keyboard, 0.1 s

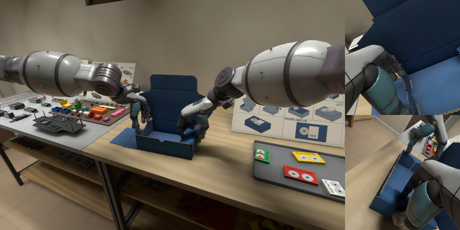R 60 362 550, -5 100 1, -94 -5 35, 24, tips 23 29 153, 22 92 155, 9 54 87. L -147 342 632, 11 99 -5, -24 -2 -97, 73, tips 21 -11 153, 30 -103 155, 6 -104 154. Base. Camera 1279, -2 43 90, 100 4 0

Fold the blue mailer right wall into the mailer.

R> f1 x2 thumb 1 1 0 L> x2 thumb 0 1 0 index 0 -1 0
